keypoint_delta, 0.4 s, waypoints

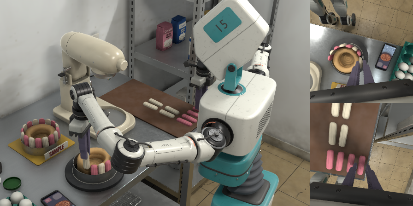R 251 1162 1822, 0 100 0, 60 0 80, 32. L -214 1057 1308, 0 100 0, -29 0 -96, 12. Camera 1204, 2 54 84, 100 -3 0

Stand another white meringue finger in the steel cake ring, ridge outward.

R500515500500501500500501500 L501545501502501504499501495
